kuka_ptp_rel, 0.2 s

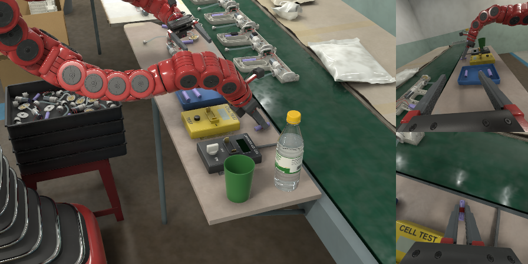R joints -21 15 26 13 -131 25 -24, 767 -247 27, 54 13 -83, 23 -97 0, 12. L joints 42 26 -9 -4 73 -31 54, 687 131 120, 22 -96 -19, -97 -20 -12, 80. Torso joints 601. Camera 251 -1324 862, 23 77 -59, 95 -30 -2

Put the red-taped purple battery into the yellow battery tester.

R: PTP_REL {A1 0.10, A2 0.18, A3 0.91, A4 0.43, A5 2.14, A6 0.74, A7 -1.05}
R: GRIP(0.0)
L: PTP_REL {A1 0.32, A2 0.08, A3 -0.18, A4 -0.12, A5 0.05, A6 0.04, A7 -0.24}
